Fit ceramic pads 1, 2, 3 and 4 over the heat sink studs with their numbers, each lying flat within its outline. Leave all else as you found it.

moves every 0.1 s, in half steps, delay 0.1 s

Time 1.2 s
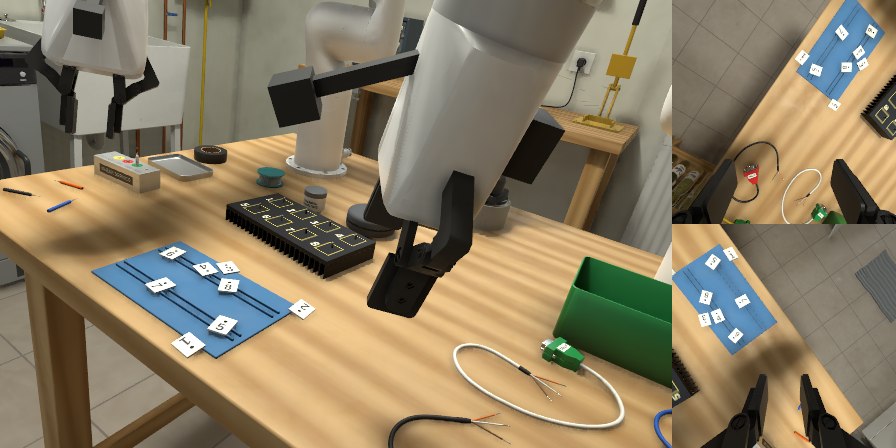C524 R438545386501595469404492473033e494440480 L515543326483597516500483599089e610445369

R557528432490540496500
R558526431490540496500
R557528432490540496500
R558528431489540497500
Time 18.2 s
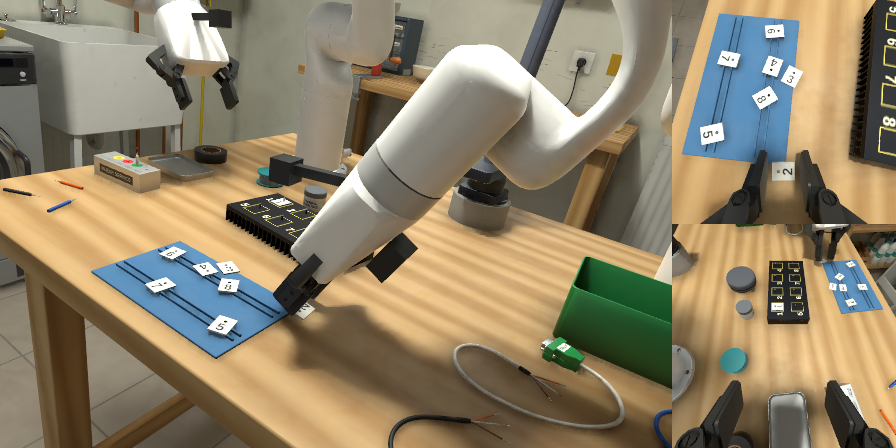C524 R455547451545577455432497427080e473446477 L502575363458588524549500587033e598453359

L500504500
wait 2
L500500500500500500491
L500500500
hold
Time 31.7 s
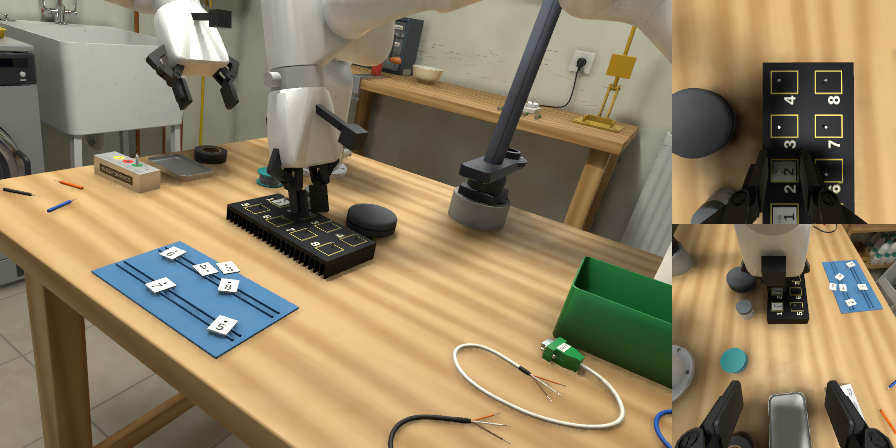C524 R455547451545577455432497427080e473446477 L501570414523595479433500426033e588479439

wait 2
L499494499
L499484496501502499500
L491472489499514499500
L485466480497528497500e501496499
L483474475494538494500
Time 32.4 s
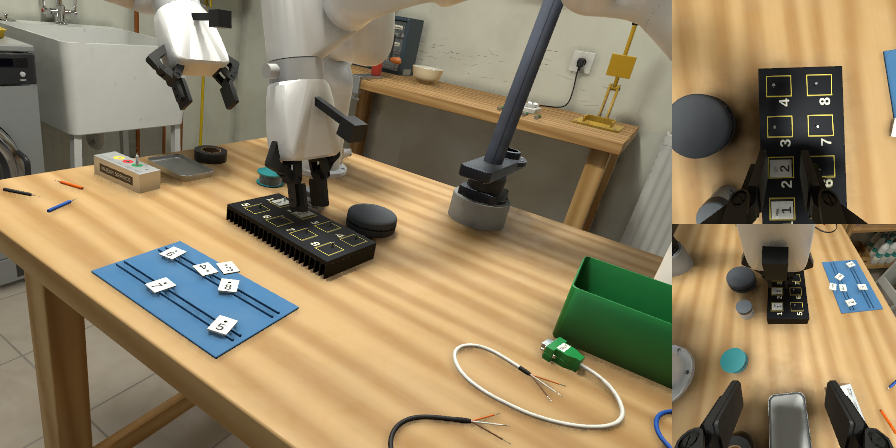C524 R455547451545577455432497427080e473446477 L500565412522595477427500432033e588478438

L481482471491542495500
L481490468491542495500
L481492471493544496500
L481494471493542496500
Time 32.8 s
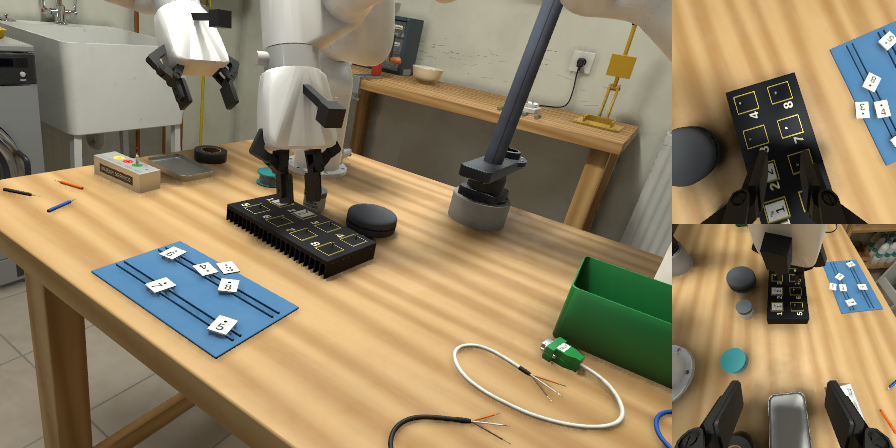C524 R455547451545577455432497427080e473446477 L496563406518592466411501455033e588478438

L480494469491542497500
L481496471490542499500
L481496471490542499500
L481498474492544500500
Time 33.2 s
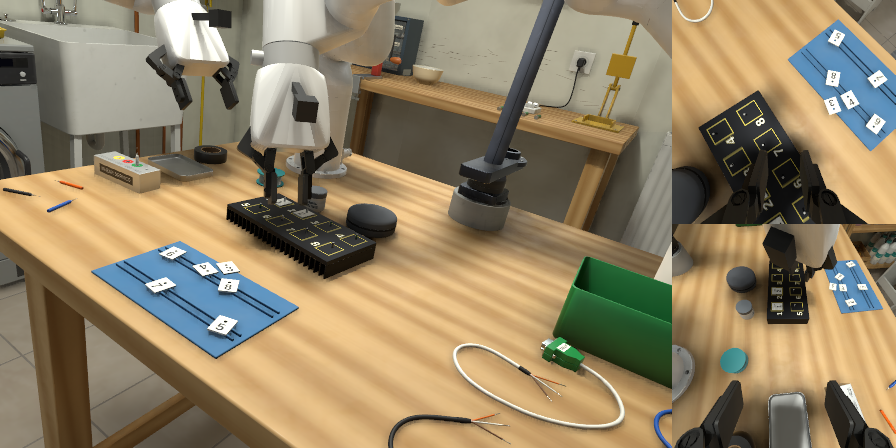C524 R455547451545577455432497427080e473446477 L493562401510590458402501478033e588477439

L481500471492544500500
L482500472490544502500e517494511
L482500472490542502500
L481502474489542503500
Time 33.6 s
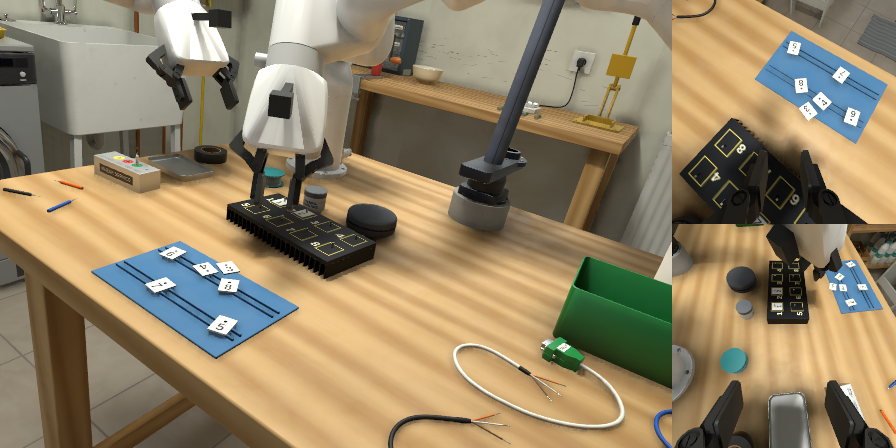C524 R455547451545577455432497427080e473446477 L489562395496587452401501510033e592476440

L482502469490542504500
L482504472492544503500
L483502475493544504500
L484504471492542506500
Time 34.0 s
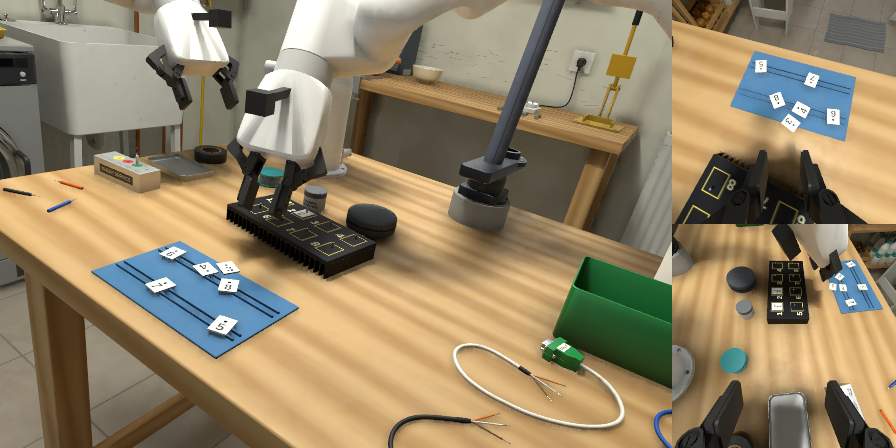C524 R455547451545577455432497427080e473446477 L486562390482585450406501535033e593474440

L484506473492542506500
L484508473492544506500
L482508472493544507500
L484512471494544506500
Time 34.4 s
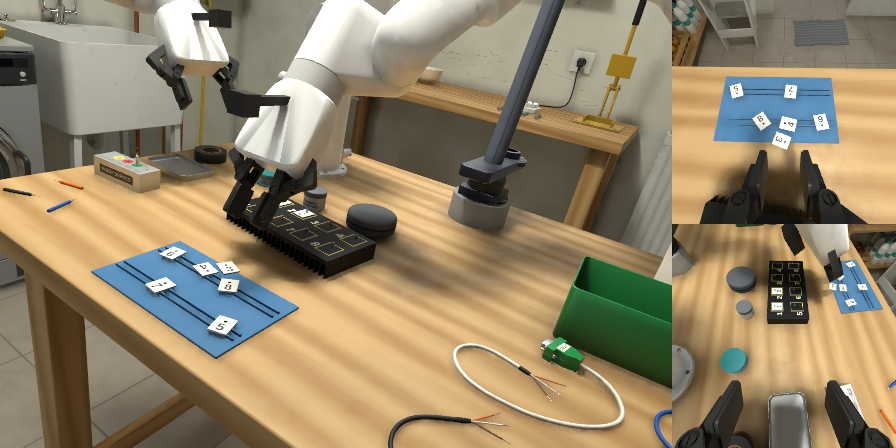C524 R455547451545577455432497427080e473446477 L482563384463581454422500562033e593469435

L484516471494542506500
L484524471496540507500
L488530475496536507500
L491522486499524507500
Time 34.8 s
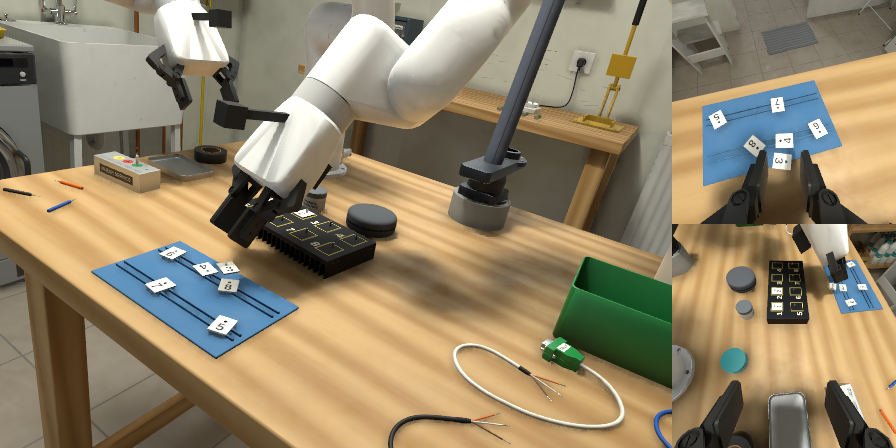C524 R455547451545577455432497427080e473446477 L480567380451578461439501579033e589466428

L497510494500512503500
hold
hold
hold
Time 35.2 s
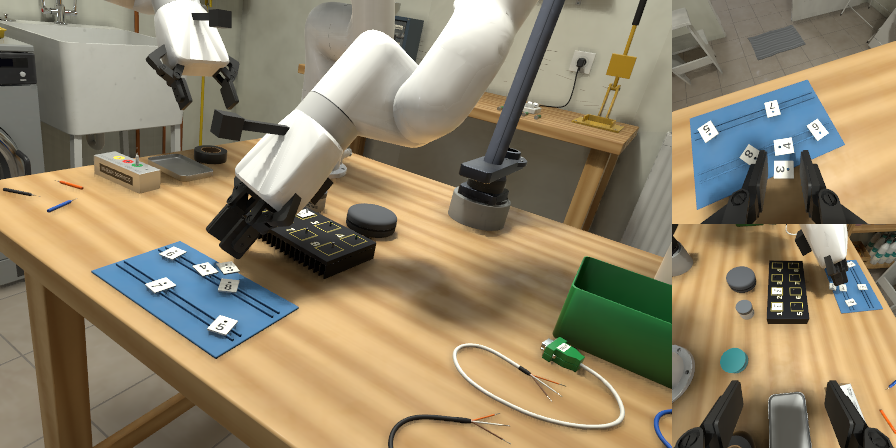C524 R455547451545577455432497427080e473446477 L479569378447577465445500584033e585465423

hold
L499516499
L500528497
L501534496
L499522499
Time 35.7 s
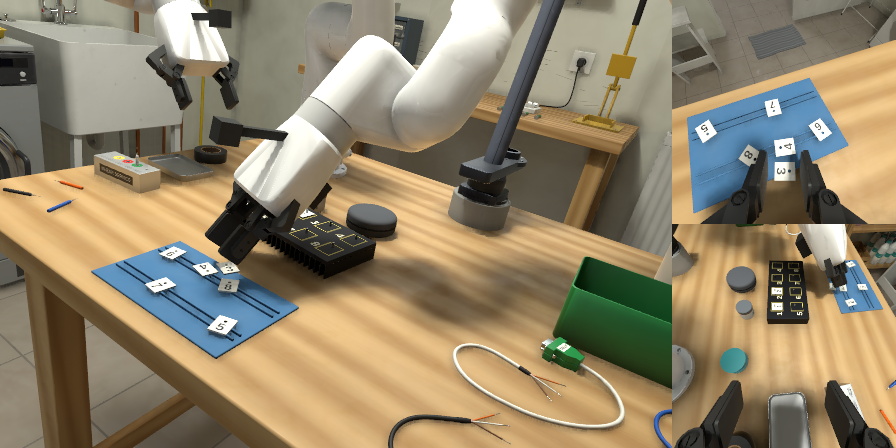C524 R455547451545577455432497427080e473446477 L479572378447577465445500584033e583467423

L499514499
L500510503
hold
hold
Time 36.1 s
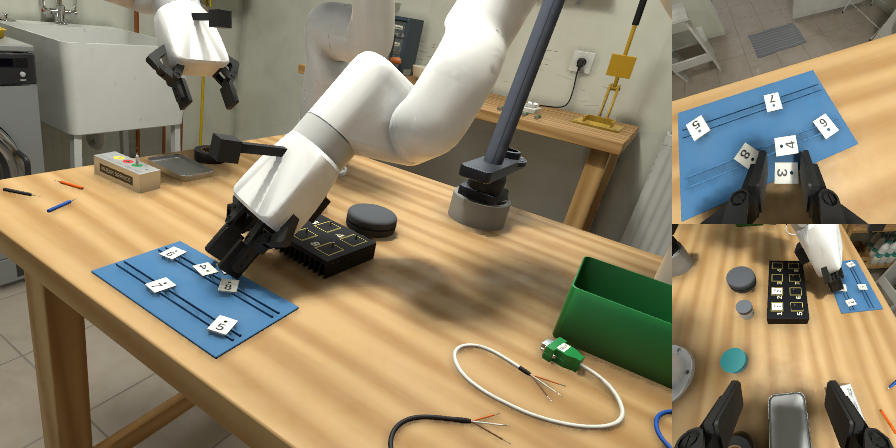C524 R455547451545577455432497427080e473446477 L479574378447577465445500583034e582469423

L500502500500500500491
hold
hold
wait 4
L499502501501500501500
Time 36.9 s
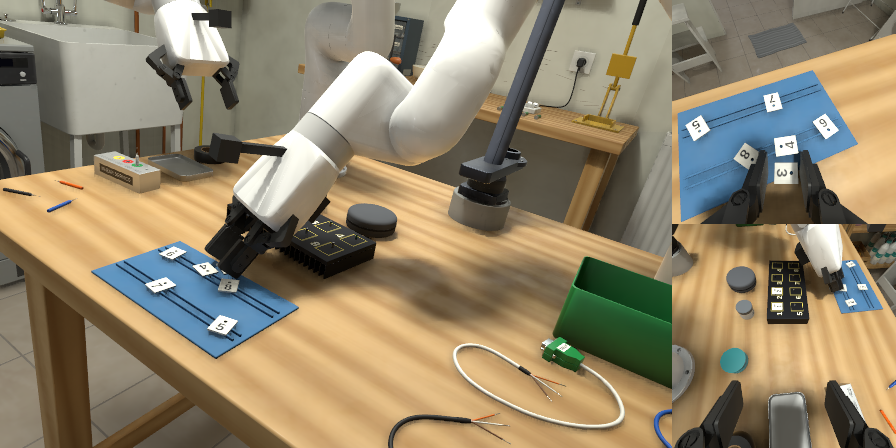C524 R455547451545577455432497427080e473446477 L479574377447577464445501583029e582469423

L499502504501500501492
hold
hold
L499502504500500500504
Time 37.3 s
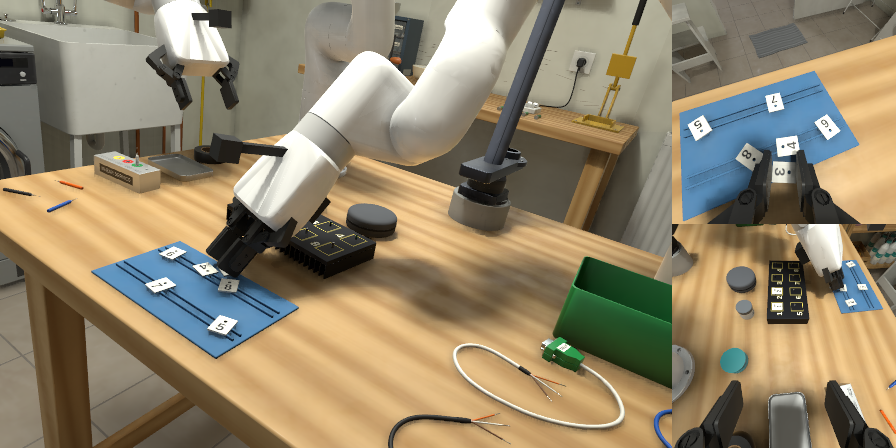C524 R455547451545577455432497427080e473446477 L479574377447577464444500583024e582469423

hold
hold
hold
hold
hold
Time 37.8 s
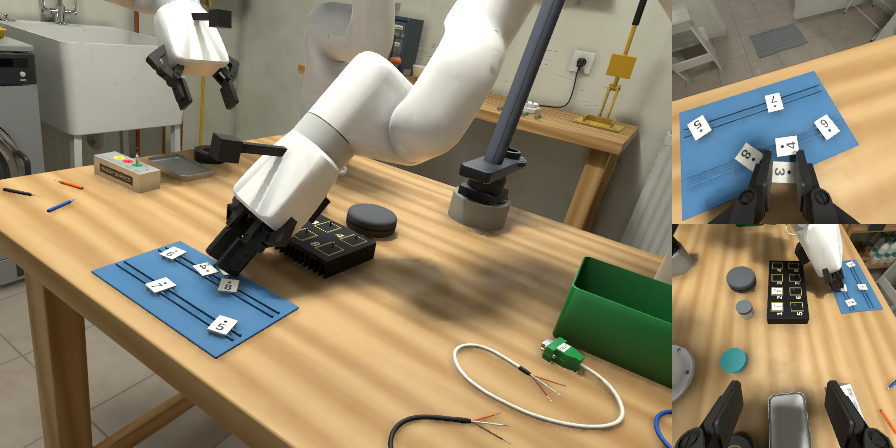C524 R455547451545577455432497427080e473446477 L479574377447577464444500583024e582469424

L499496501
L500484503501502501500
L507464510500512500500
L517446514500522500500
L525450524499532499500
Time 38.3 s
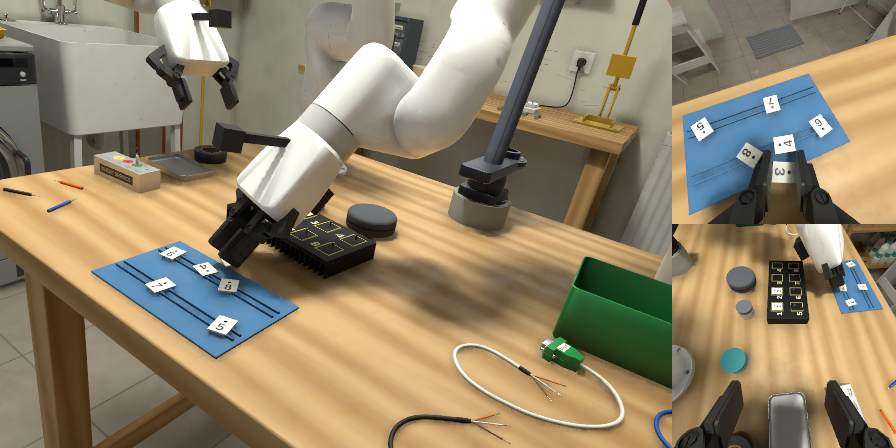C524 R455547451545577455432497427080e473446477 L480570379445576466448500585024e583467422

L530464529499538499500
L533478532499540499500
L533480532500542500500
L532486533499542499500
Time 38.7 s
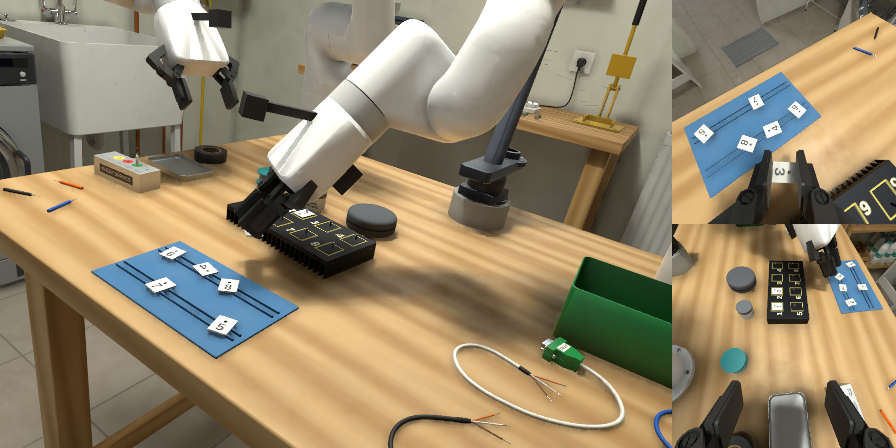C524 R455547451545577455432497427080e473446477 L485563384439576480470502596024e590456413

L532490533499542499500
L532494536500542500500
L533496532500542500500
L533498535500544500500
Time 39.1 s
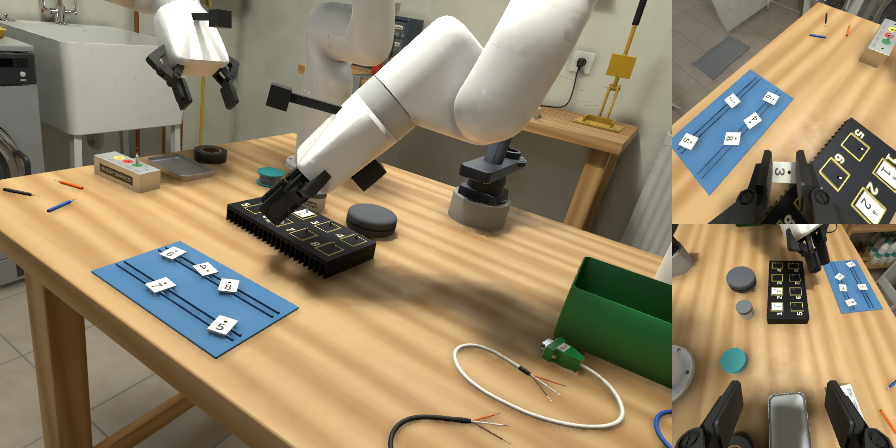C524 R455547451545577455432497427080e473446477 L492562391436576496497503600024e593450402

L533498535500544500500
L533500532500542500500
L535504533499542499500
L535506533499542499500
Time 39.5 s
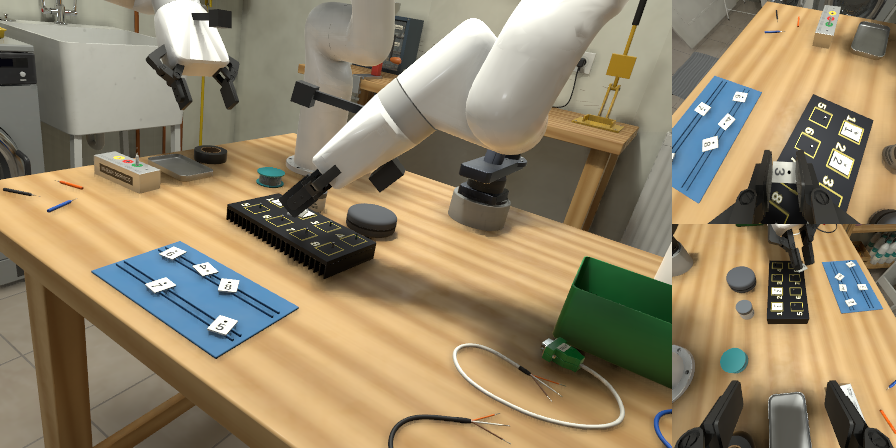C524 R455547451545577455432497427080e473446477 L498561398437576514528505596024e595448390

L535508533500544500500
L535512533500544500500
L533518532500542500500
L529524528500536500500
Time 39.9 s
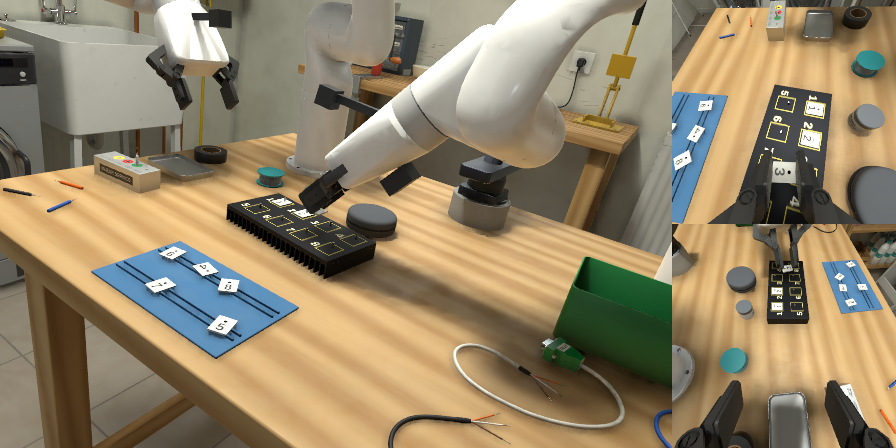C524 R455547451545577455432497427080e473446477 L505562405442576530553507584024e593449385

L523528519500528497500
L513522512501516499500
hold
hold
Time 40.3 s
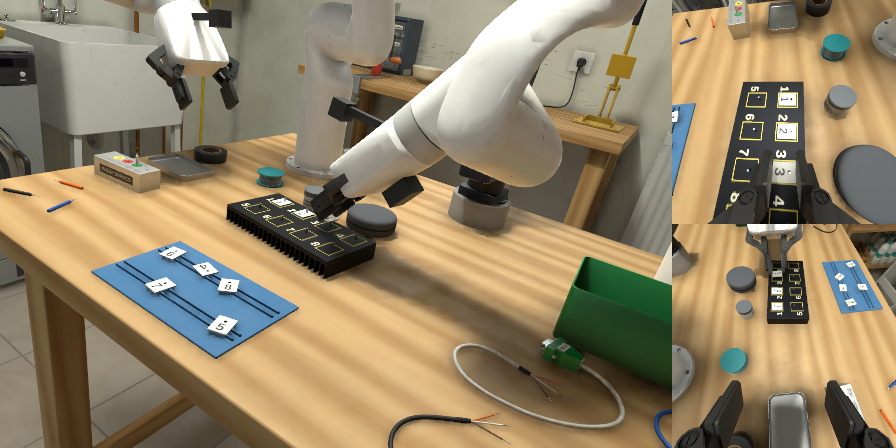C524 R455547451545577455432497427080e473446477 L508566408447576538564506577024e589452383

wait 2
L501502499
L501504499
L503506497
hold
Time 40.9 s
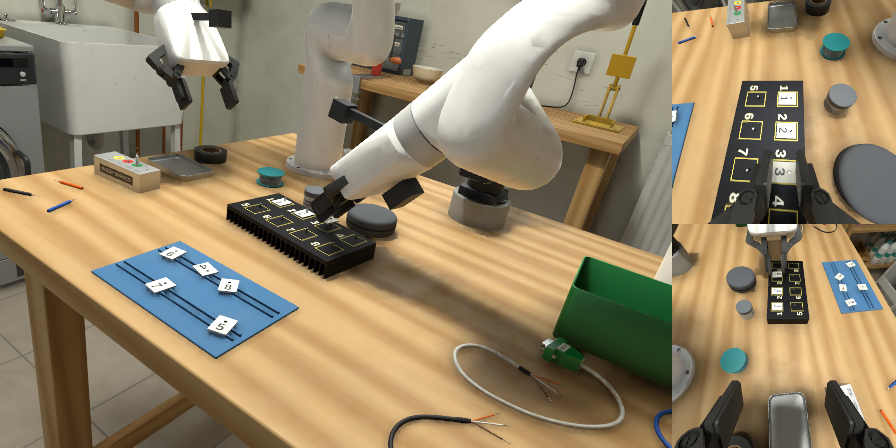C524 R455547451545577455432497427080e473446477 L508567408447576538564506577024e589452383

L500504497
hold
hold
hold
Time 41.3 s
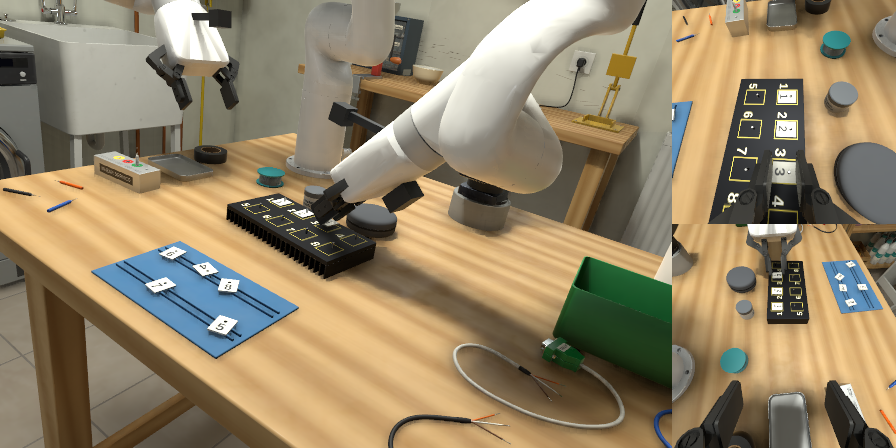C524 R455547451545577455432497427080e473446477 L508567407447576538564506577024e588453382

L500504500
L500508500
L501510501
L500506503
hold
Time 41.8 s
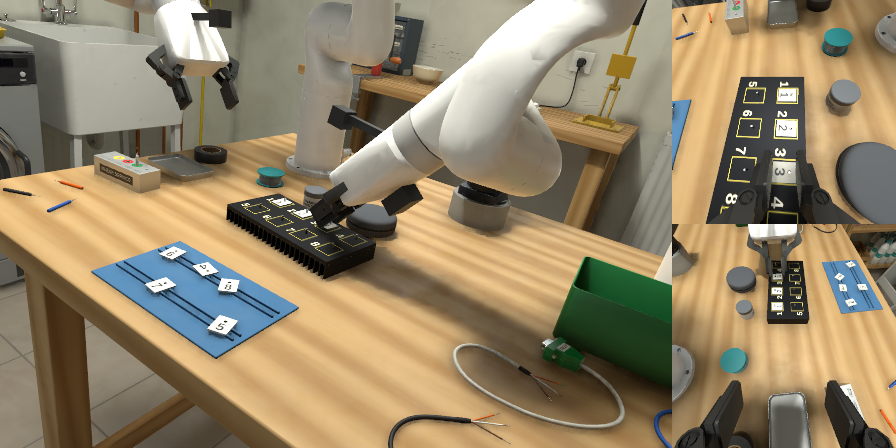C524 R455547451545577455432497427080e473446477 L508569407447576538564506577024e587453383

hold
L500502503499502499510
L500502503499502499509
hold
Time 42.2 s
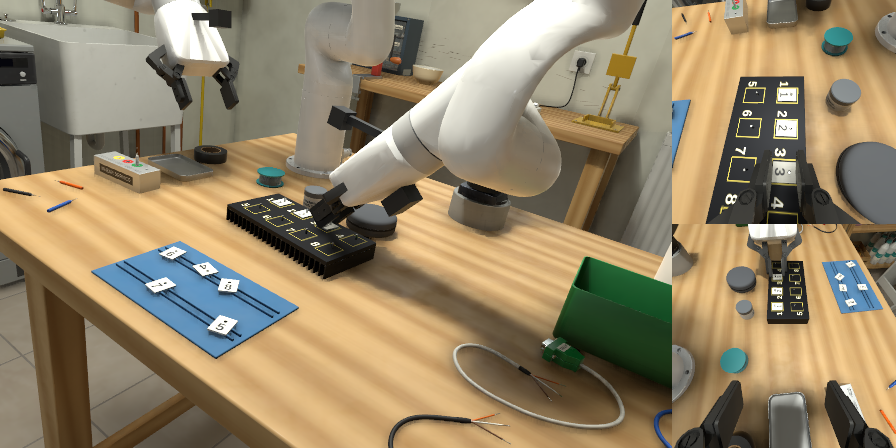C524 R455547451545577455432497427080e473446477 L508569407448577537564506577026e587453383

hold
hold
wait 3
L500494500
L497486497500500500495
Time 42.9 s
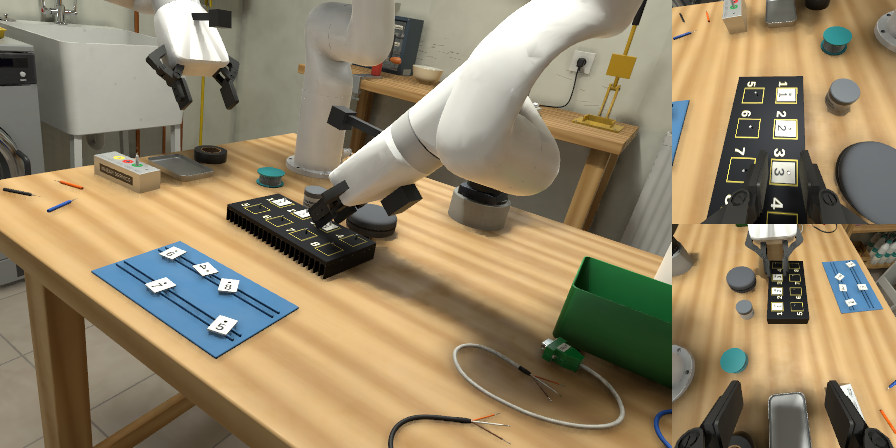C524 R455547451545577455432497427080e473446477 L508569407448577538564506576033e588453382

L478470482500502500500e505496491
L454460461500504497500e493508485
L431464436500506494500
L421480421500510492500
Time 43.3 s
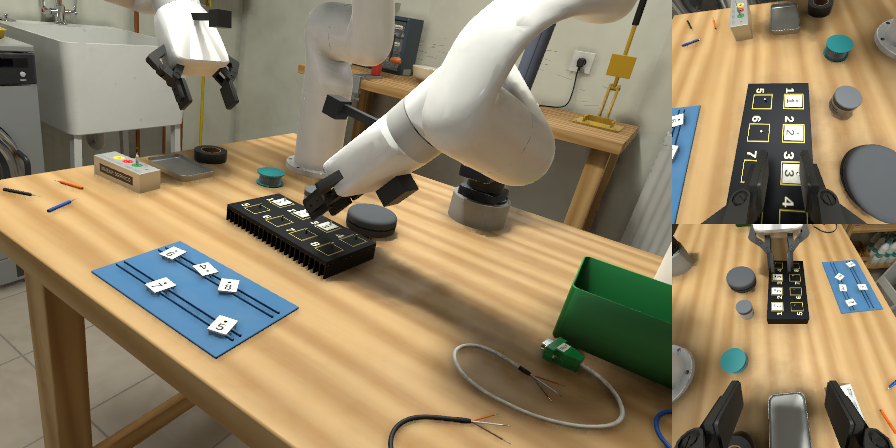C524 R455547451545577455432497427080e473446477 L503563403449577538565506576028e587454380

L416498414498510490500
L413504414498512490500
L412512415498510490500
L415520418498510490500
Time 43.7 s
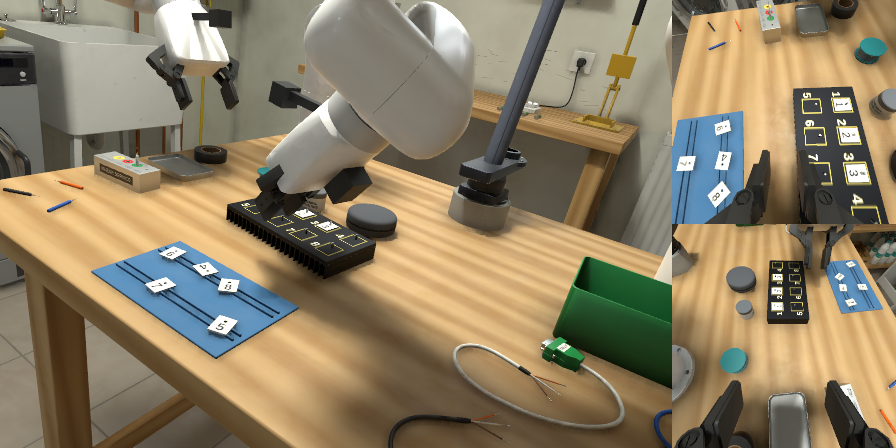C524 R456547451545577455432497427080e473446477 L487561387455579541570503571028e572470376

L428530434497508492500
L445536450497508494500
L470530474
hold
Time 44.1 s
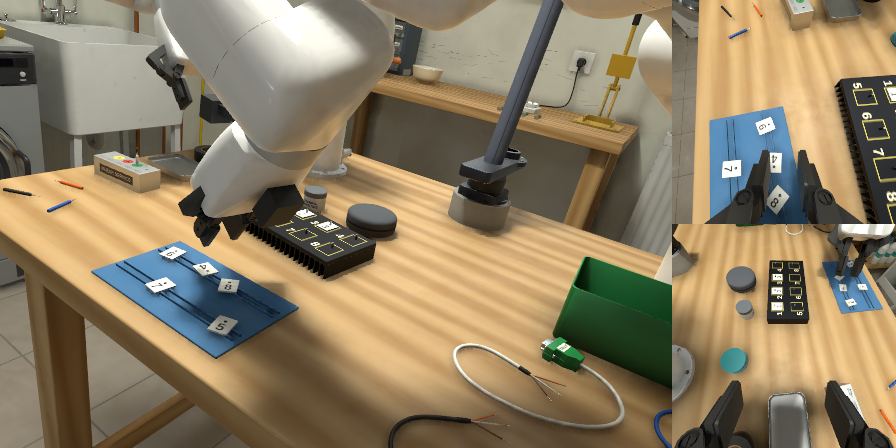C524 R455547451545577455432497427080e473446477 L475567375462582543574500567028e562492371

hold
hold
hold
L497514500
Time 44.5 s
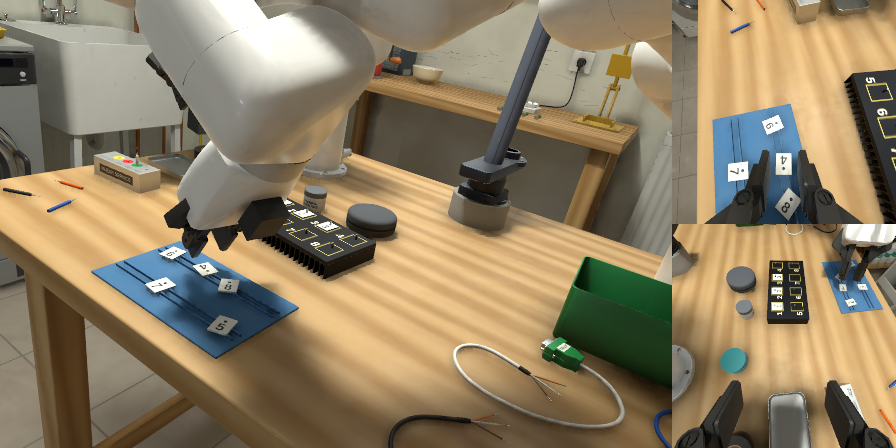C524 R455547451545577455432497427080e473446477 L474568375462582543574500567028e562492371

L496526501
L499536501
L499526501
L497512500
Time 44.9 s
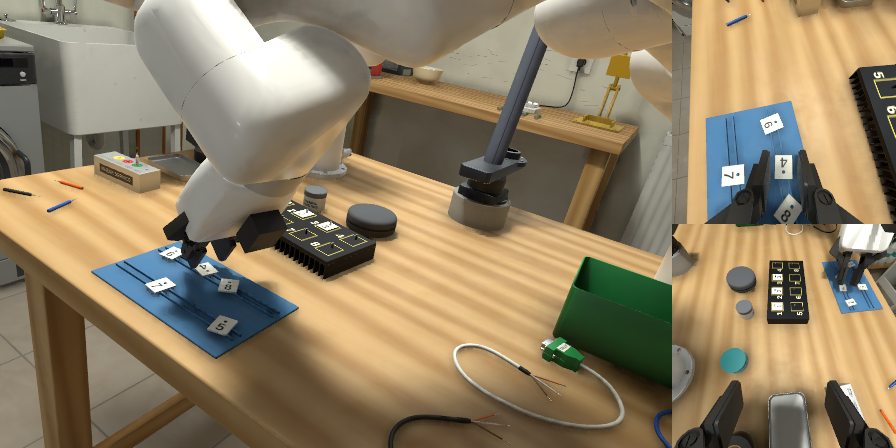C524 R455547451545577455432497427080e473446477 L474572375462582543574500567028e561495370

L500508500
hold
hold
hold
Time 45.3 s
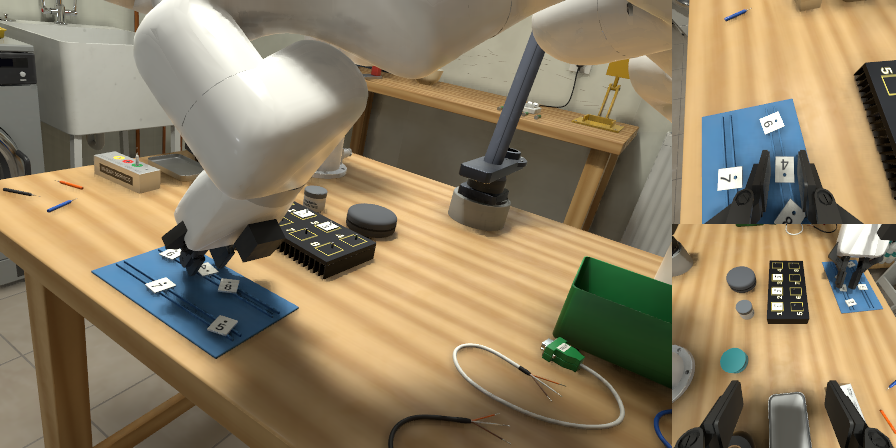C524 R455547451545577455432497427080e473446477 L473574375461582542574500567028e561496370

L499500501500502500491
hold
hold
hold
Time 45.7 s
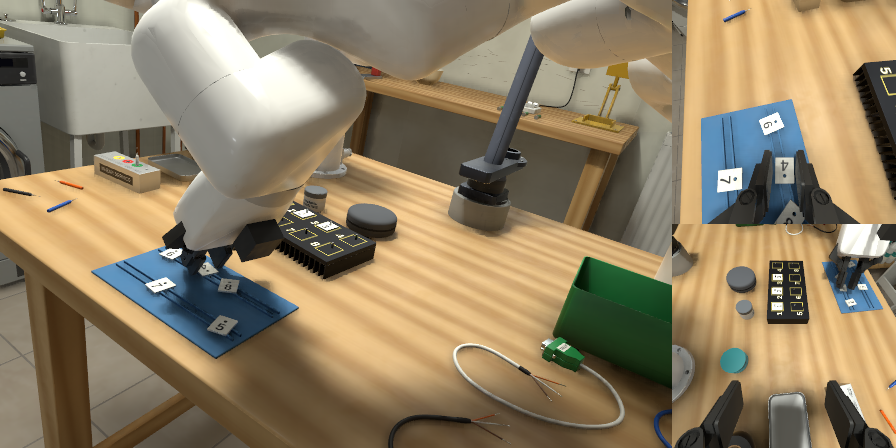C524 R455547451545577455432497427080e473446477 L473574375462582543575500566021e561497370

L500500500500500500493
hold
hold
L500500500500500500504
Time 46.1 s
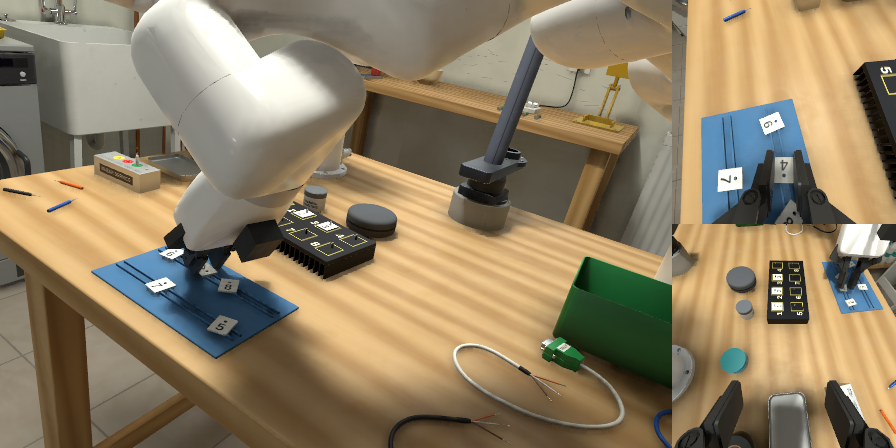C524 R455547451545577455432497427080e473446477 L473574375462582543575500566020e561497370

hold
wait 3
L500492500
L500482500500498500500
L504466501500488500500
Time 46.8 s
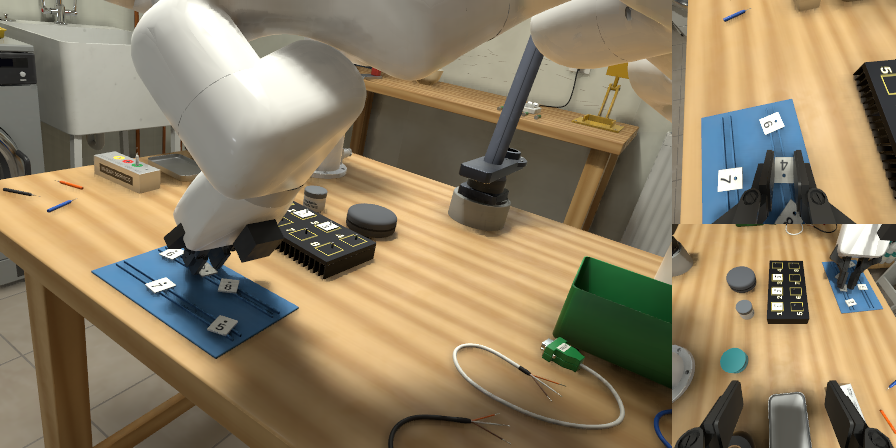C524 R455547451545577455432497427080e473446477 L473573375462582543575500567020e561496370

L507458504500476500500
L510458507500466500500
L514470508500462500500
L520484508500460500500
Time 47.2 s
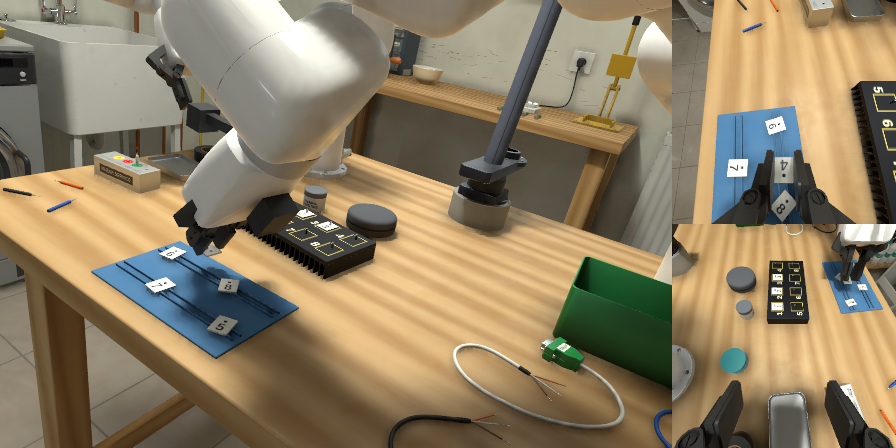C524 R455547451545577455432497427080e473446477 L474566376455582536563500578020e566479376

L520486508500458500500
L523488514500458500500
L524490515499458499500
L527494512499460499500
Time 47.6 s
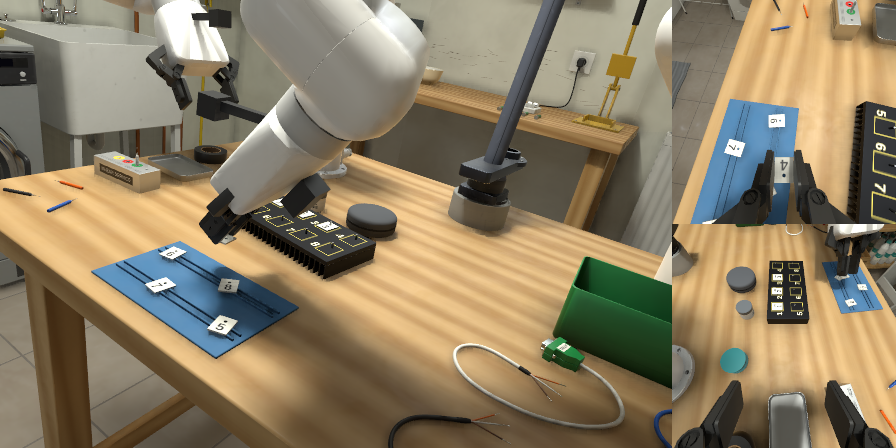C524 R455547451545577455432497427080e473446477 L478564378448582524542500591020e572468380

L529494516500460500500
L531496516499458501500
L534496516499458501500
L536498520499460499500e555456503
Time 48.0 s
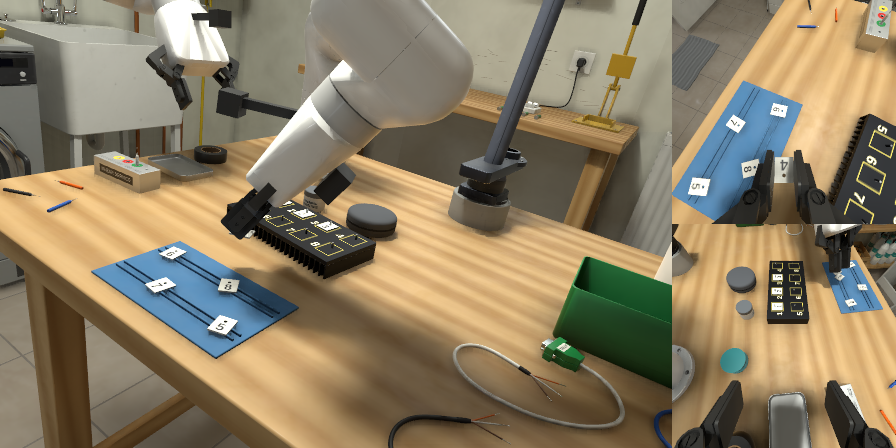C524 R455547451545577455432497427080e473446477 L484563380443582507513500599020e584456386

L539498518499458499500e555460492
L539496520500458500500e549466495
L544500523500460500500
L544500526499460501500
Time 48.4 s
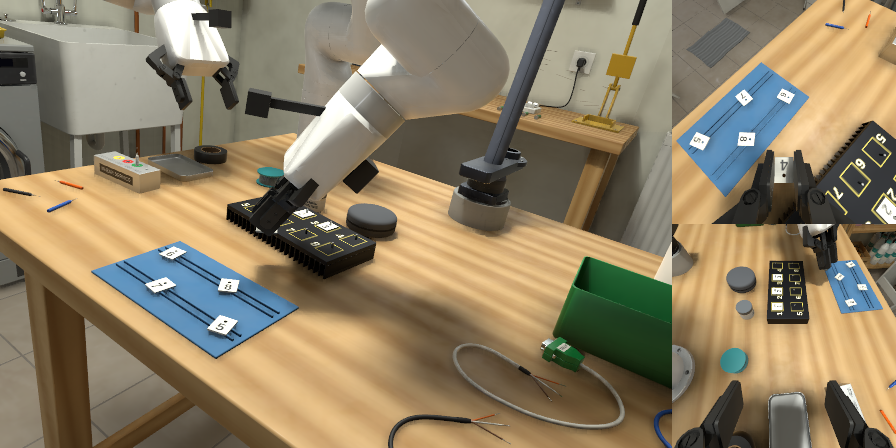C524 R455547451545577455432497427080e473446477 L491563384443582491485500599020e594449385

L546502525499458499500
L549504527499458499500
L549502527499458499500
L556506529499458499500
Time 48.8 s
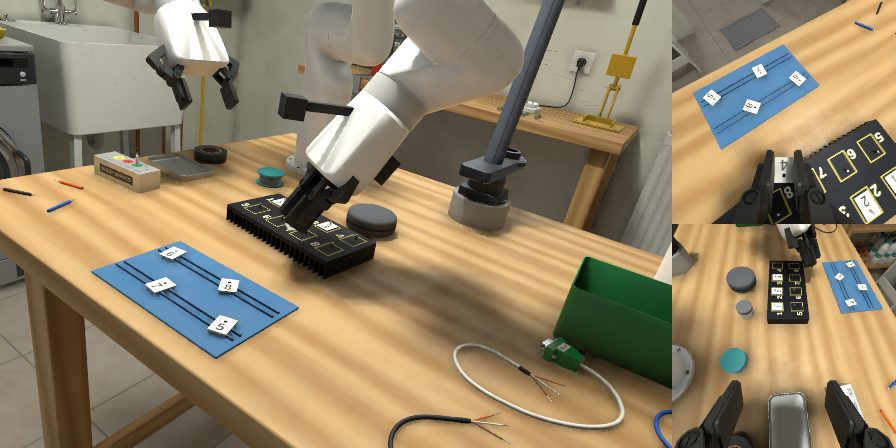C524 R455547451545577455432497427080e473446477 L500562389448582476459501591020e601445389

L556506531500460500500
L557508533499460501500
L557512533499460499500
L550514529499466499500
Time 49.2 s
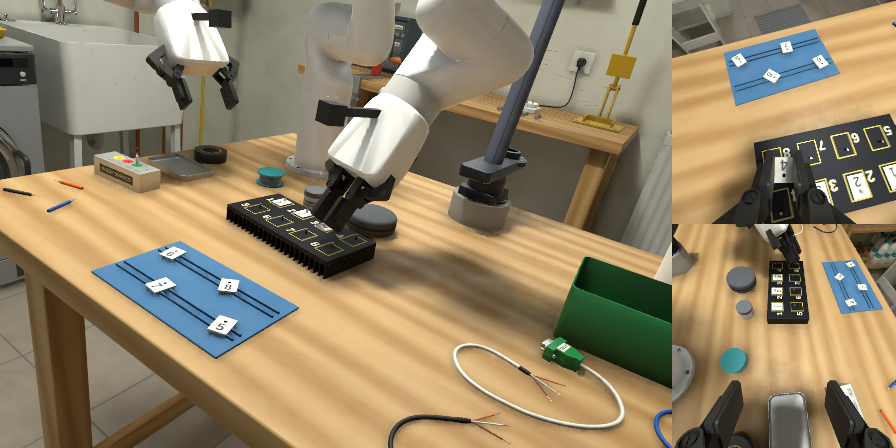C524 R455547451545577455432497427080e473446477 L511564395456582463436501577020e606443393

L536516520499476499500
L520514511500488500500
hold
L500502500500498500500
